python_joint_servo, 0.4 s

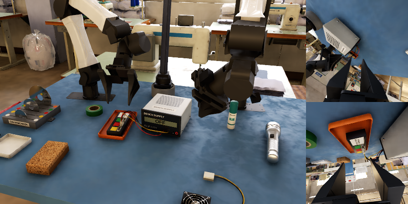R joints 64 -20 137 39 133 57, 249 -122 881, 75 -4 -66, 5 100 0, 70. L joints 12 25 79 87 47 -69, 359 149 925, -28 -64 -72, 91 7 -42, 30. Camera 1006 108 1255, -89 -13 -43, -15 99 0
right.servo_j([1.109, -0.353, 2.398, 0.676, 2.328, 0.993])
right.gripper.move(0.070)
left.servo_j([0.208, 0.429, 1.386, 1.519, 0.821, -1.207])
left.gripper.move(0.030)

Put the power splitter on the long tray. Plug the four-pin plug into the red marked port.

right.servo_j([1.122, -0.432, 2.302, 0.862, 2.337, 1.004])
